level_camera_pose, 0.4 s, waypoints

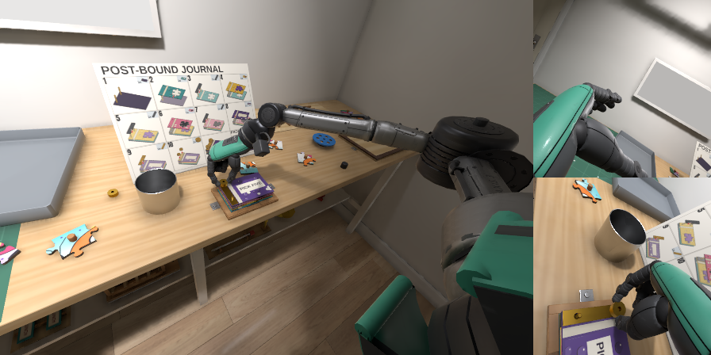R -59 383 416, 1 100 -2, -100 1 4, 4, tips 6 34 124, 23 60 125, 7 45 69, -10 42 62, -21 40 56. L -469 153 -114, 17 14 98, 89 41 -21, 96, tips 15 12 123, 21 -106 124, 4 -106 125, -13 -107 122, -28 -104 102. Base. Head -37 29. Camera 439, 10 64 76, 99 -15 0
R485596354501600498400501504004t500500500i500500500m500500500r500500500l500500500 L383538222517514598589541479096t500500500i500500500m500500500r500500500l500500500 B500500500 E500500

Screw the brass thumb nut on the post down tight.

R485596354501600498400501504000t513512495i495489496m500500499
